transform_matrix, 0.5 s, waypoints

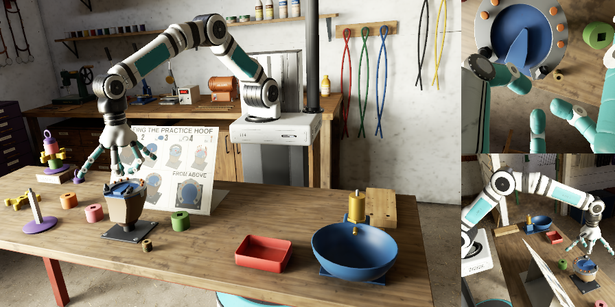R 656 -247 212, 2 -1 -100, 56 83 1, 30, tips 0 -25 133, 110 -36 132, 13 18 133, -13 18 133, -113 -37 129. Base. Camera 1463 436 596, -87 -37 -33, -36 93 -9
matrix: -0.827 0.562 0.025 0.656 0.562 0.827 -0.008 -0.247 -0.025 0.008 -1.000 0.212; gripper: 0.030; thumb: 0.000 -0.025 0.133; index: 0.110 -0.036 0.132; middle: 0.013 0.018 0.133; ring: -0.013 0.018 0.133; little: -0.113 -0.037 0.129
base: 0.000 0.000 0.000

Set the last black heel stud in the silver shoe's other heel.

matrix: -0.950 0.313 -0.001 0.655 0.313 0.950 -0.004 -0.243 0.000 -0.004 -1.000 0.208; gripper: 0.028; thumb: 0.000 -0.022 0.133; index: 0.114 -0.037 0.128
